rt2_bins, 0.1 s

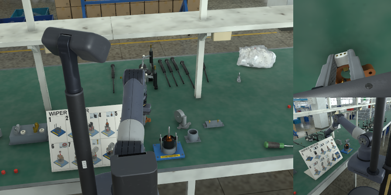R 658 -112 42, 1 0 -100, 32 95 0, 23. Base. Camera -937 54 1200, 84 -11 -53, -14 -99 -2

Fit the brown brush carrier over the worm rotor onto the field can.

0 126 127 146 128 127 129 254 128 128 128
